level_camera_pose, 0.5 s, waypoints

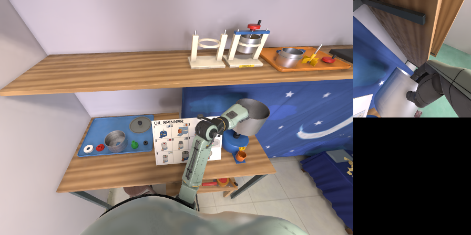R 324 501 465, 61 71 35, 61 -70 37, 6, tips 19 44 147, 30 73 149, 8 64 150, -14 52 67. Base. Head -30 47. Camera 1628, 0 73 68, 100 0 0
R581625366561571535561430537006t500500500i500500500m500500500r500500500 B500500500 E500500

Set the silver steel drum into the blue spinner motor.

R581630366561569538560428534000t501515495i499495499m499491496
